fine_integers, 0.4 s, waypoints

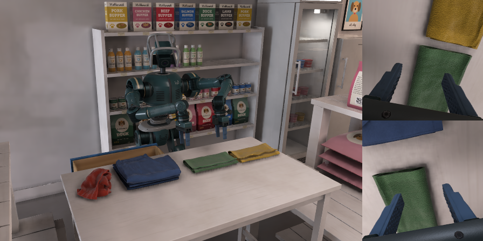R 593 -117 1021, 18 0 -98, -98 0 -18, 61. L 596 123 1020, 18 1 -98, 98 0 18, 62. Base. Camera 2061 -897 1723, -84 43 -33, 45 89 1
59251,-11749,102133,-21292,21219,-1860,6081,59613,12293,101993,21289,21334,1962,6238,0,0,0

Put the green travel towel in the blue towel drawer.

59629,-11824,101452,-21286,21198,-1851,6081,59988,12224,101319,21274,21330,2002,6238,23,24,-1
